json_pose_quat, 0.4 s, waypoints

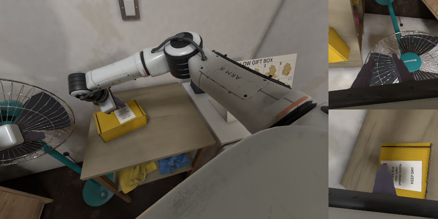R 626 -108 951, 42 -39 -82, -88 3 -47, 0. L 549 210 1017, 64 -3 -77, 5 100 0, 50. Base. Head -33 46. Camera 137 -44 1368, 58 -38 -72, -55 -84 0
{"right": {"position": [0.626, -0.108, 0.951], "rotation": [0.029, -0.628, 0.718, -0.300], "gripper": 0.000}, "left": {"position": [0.549, 0.210, 1.017], "rotation": [0.341, 0.022, 0.940, -0.007], "gripper": 0.050}, "base": [0.000, 0.000, 0.000], "head": [-0.581, 0.800]}

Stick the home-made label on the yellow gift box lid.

{"right": {"position": [0.627, -0.106, 0.940], "rotation": [0.031, -0.629, 0.716, -0.301]}, "head": [-0.582, 0.799]}
